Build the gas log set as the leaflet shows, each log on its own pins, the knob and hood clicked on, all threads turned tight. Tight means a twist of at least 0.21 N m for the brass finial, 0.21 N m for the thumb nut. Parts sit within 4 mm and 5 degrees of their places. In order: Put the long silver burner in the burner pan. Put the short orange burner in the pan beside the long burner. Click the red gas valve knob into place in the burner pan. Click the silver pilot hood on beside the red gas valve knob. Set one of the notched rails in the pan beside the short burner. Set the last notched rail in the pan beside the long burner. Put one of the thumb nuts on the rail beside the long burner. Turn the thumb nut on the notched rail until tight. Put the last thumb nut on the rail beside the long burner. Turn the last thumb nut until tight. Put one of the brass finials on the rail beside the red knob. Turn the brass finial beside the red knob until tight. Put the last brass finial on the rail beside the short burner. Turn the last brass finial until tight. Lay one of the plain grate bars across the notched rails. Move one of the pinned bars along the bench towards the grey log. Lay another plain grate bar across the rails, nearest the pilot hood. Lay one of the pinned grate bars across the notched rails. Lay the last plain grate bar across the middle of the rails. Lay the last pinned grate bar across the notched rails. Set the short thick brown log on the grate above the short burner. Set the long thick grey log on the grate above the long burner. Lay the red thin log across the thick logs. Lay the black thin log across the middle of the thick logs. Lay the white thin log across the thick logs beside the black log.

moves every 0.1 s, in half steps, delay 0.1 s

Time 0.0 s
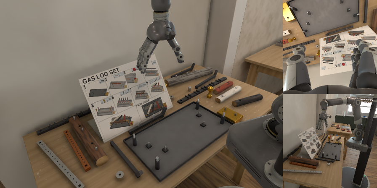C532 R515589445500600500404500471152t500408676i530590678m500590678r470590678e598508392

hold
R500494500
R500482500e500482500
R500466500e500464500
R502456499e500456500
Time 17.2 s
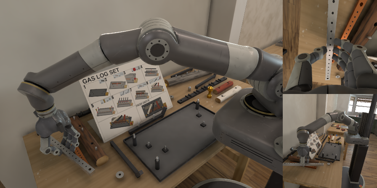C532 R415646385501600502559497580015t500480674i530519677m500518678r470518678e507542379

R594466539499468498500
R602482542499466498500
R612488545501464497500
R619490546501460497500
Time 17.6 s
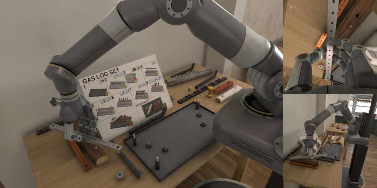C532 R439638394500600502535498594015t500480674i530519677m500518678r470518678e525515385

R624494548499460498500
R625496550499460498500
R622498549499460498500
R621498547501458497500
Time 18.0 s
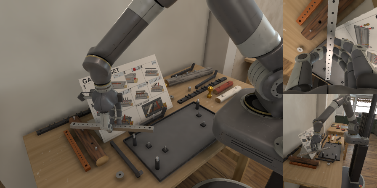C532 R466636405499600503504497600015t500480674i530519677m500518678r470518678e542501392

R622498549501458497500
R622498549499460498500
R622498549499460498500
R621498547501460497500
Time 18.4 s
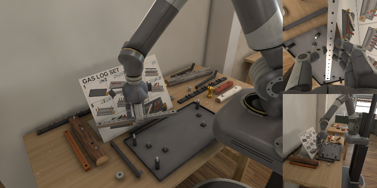C532 R493636416498600502472497596015t500480674i530519677m500518678r470518678e559492397

R613498544501462497500
R601498540499466498500
R576498531499474498500
R550498521502484499500
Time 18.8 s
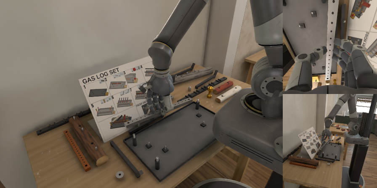C532 R517636426498600502446497584015t500480674i530519677m500518678r470518678e572487398

R524498510502492499500
hold
Rt500536481r500478490
hold
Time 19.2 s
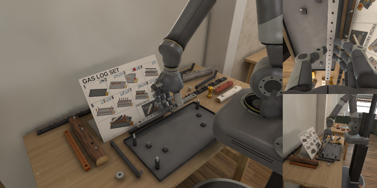C532 R522636427498600503442496581015t500480674i530519677m500518678r470518678e574487397

hold
B493500500
B481500500
B473500500
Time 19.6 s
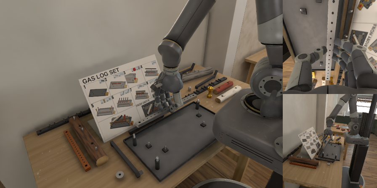C532 R523636426498600502442497581015t500480675i530519677m500518678r470518678e577487395

R505496496 B477500500
B489500500
hold
hold
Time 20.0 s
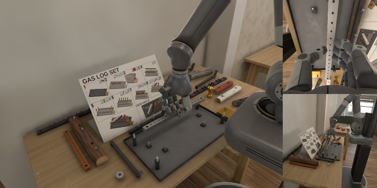C532 R529636420498600503442496581015t500480675i530519677m500518678r470518678e581487390

hold
hold
hold
R500502500
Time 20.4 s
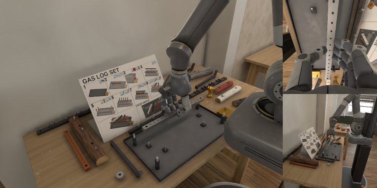C532 R529636420498600503442497581015t500480675i530519677m500518678r470518678e581487390

R502512499
R501526497
R501542497t500535481i500479491
R502552495498500501500
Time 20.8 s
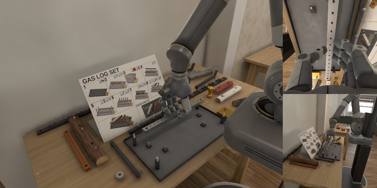C532 R529640420498600503442497581015t500480675i530519677m500518678r470518678e576489393

R504544494
R504528498
R502512499
hold
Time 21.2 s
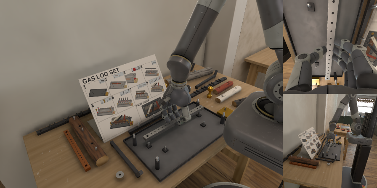C532 R529649419498600502442497581015t500480675i530519677m500518678r470518678e570492397

hold
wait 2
R500502500
R502506499502498499500
R501508497
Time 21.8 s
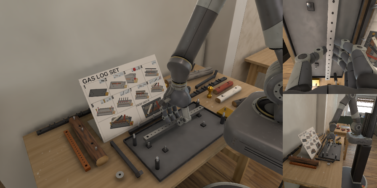C532 R529649419498600502442497581015t500480675i530519677m500518678r470518678e570492397

R501510497503498501500
R501510497
R500510500
R500510500
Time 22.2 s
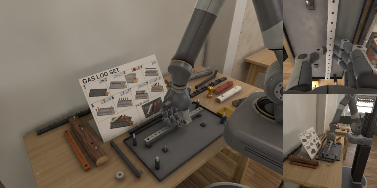C532 R529652419497600503440496580015t500480675i530519677m500518678r470518678e567493398

R500510500
R500510500
R500510500
R501510502
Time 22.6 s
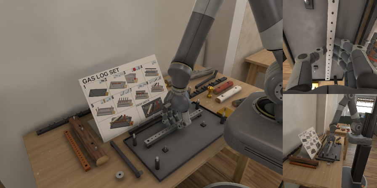C532 R529655419497600503441496580015t500480675i530519677m500518678r470518678e564494399

R500508500
R500508500t500535482m500476489r500477489
hold
hold
